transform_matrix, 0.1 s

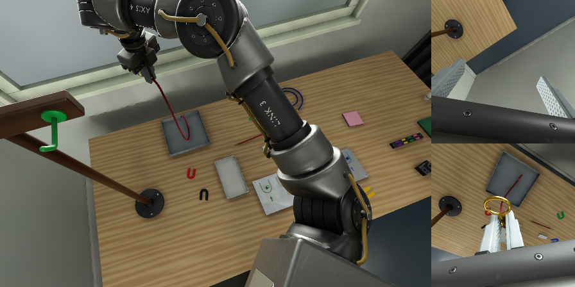R 626 -439 1199, -1 0 -100, -5 -100 1, 9. L 482 216 1427, 0 0 -100, 0 100 0, 110. Base. Camera 231 -124 1699, 20 -37 -91, -89 -45 -1
right matrix: 0.999 -0.054 -0.006 0.626 -0.054 -0.999 -0.005 -0.439 -0.005 0.005 -1.000 1.199; gripper: 0.009
left matrix: -1.000 0.000 0.000 0.482 0.000 1.000 0.000 0.216 0.000 0.000 -1.000 1.427; gripper: 0.110
base: 0.000 0.000 0.000

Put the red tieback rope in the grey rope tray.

right matrix: 0.978 -0.209 -0.007 0.635 -0.209 -0.978 -0.004 -0.444 -0.006 0.005 -1.000 1.164; gripper: 0.000
